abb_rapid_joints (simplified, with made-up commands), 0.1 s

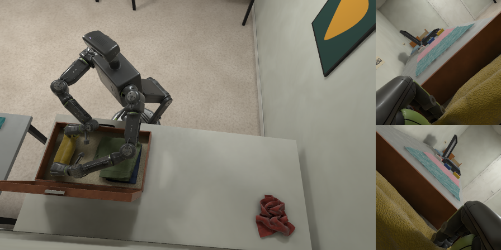R joints 86 -13 -109 84 48 -116 130, 469 51 47, 27 -28 -92, 75 -54 38, 8, tips 11 27 124, 22 49 125, 3 51 127, -13 48 121, -28 88 110. L joints 66 46 -72 70 119 -38 -57, 631 205 50, 26 -28 -92, -54 75 -38, 6, tips 25 -30 124, 22 -53 127, 6 -49 126, -12 -47 122, -28 -49 109. Torso joints 352. Base. Camera 390 915 1516, -36 -27 -90, -75 66 10
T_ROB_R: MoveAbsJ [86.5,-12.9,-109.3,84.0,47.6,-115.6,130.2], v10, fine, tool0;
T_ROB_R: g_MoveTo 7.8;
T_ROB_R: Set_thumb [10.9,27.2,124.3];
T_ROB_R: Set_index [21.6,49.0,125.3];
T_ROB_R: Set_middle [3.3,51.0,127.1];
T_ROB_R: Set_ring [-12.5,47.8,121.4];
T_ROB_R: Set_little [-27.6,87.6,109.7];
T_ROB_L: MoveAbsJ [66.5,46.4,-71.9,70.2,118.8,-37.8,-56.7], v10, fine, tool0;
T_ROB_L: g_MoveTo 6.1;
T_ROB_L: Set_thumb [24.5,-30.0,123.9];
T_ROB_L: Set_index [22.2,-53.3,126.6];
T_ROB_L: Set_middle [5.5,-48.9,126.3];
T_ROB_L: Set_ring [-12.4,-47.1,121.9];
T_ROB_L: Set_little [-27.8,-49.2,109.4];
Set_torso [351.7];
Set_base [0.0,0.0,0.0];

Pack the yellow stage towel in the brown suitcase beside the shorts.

T_ROB_R: MoveAbsJ [85.2,-11.9,-107.8,84.3,46.5,-115.6,129.5], v60, fine, tool0;
T_ROB_R: g_MoveTo 0.0;
T_ROB_R: Set_thumb [18.6,64.7,109.0];
T_ROB_R: Set_index [19.1,28.9,115.8];
T_ROB_R: Set_middle [4.9,37.5,119.5];
T_ROB_R: Set_ring [-11.6,43.3,119.2];
T_ROB_R: Set_little [-27.0,88.9,109.7];
T_ROB_L: MoveAbsJ [67.8,46.0,-73.6,69.8,117.3,-38.6,-54.5], v80, fine, tool0;
T_ROB_L: g_MoveTo 0.1;
T_ROB_L: Set_thumb [20.5,-64.6,108.3];
T_ROB_L: Set_index [18.7,-28.5,114.3];
T_ROB_L: Set_middle [5.2,-36.9,119.8];
T_ROB_L: Set_ring [-12.1,-47.2,121.7];
T_ROB_L: Set_little [-27.7,-49.9,109.3];
Set_torso [353.1];
Set_base [0.1,-0.1,0.0];
